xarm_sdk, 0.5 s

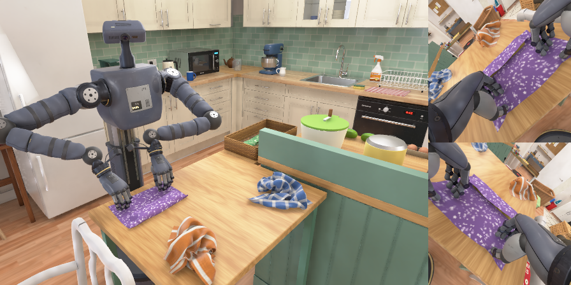R 363 -276 15, 0 5 -100, 98 19 1, 27, tips 15 24 124, 21 64 126, 4 67 125, -12 65 122, -28 67 109. L 367 -106 15, 0 -6 -100, -97 23 -1, 27, tips 15 -24 124, 21 -65 125, 4 -68 125, -13 -64 122, -27 -67 109. Base. Camera 1286 -700 679, -64 66 -40, 72 69 -2
right.set_servo_cartesian([363.5, -275.6, 14.9, 179.3, -2.9, 101.2])
right.set_gripper_position(237)
right.move_thumb(15.3, 23.8, 124.2)
right.move_index(20.9, 64.3, 125.6)
right.move_middle(3.9, 67.0, 124.9)
right.move_ring(-12.4, 65.3, 121.8)
right.move_little(-28.0, 67.5, 109.5)
left.set_servo_cartesian([366.8, -105.6, 14.8, -179.5, -3.3, -103.1])
left.set_gripper_position(243)
left.move_thumb(14.8, -23.9, 124.2)
left.move_index(20.9, -65.1, 125.4)
left.move_middle(4.1, -67.5, 124.9)
left.move_ring(-12.7, -64.2, 122.0)
left.move_little(-27.4, -67.0, 109.0)
base.move(0.0, 0.0, 0.0)

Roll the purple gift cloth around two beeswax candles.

right.set_servo_cartesian([369.8, -275.3, 10.9, 179.2, -2.9, 101.0])
right.set_gripper_position(98)
right.move_thumb(15.4, 30.8, 124.4)
right.move_index(20.9, 52.9, 125.7)
right.move_middle(4.0, 58.6, 125.0)
right.move_ring(-12.4, 53.6, 121.9)
right.move_little(-27.9, 55.8, 109.5)
left.set_servo_cartesian([373.6, -106.4, 10.7, -179.6, -3.2, -103.1])
left.set_gripper_position(107)
left.move_thumb(14.7, -31.7, 124.4)
left.move_index(20.9, -54.7, 125.5)
left.move_middle(4.1, -60.1, 124.9)
left.move_ring(-12.8, -52.7, 122.1)
left.move_little(-27.5, -57.3, 109.0)
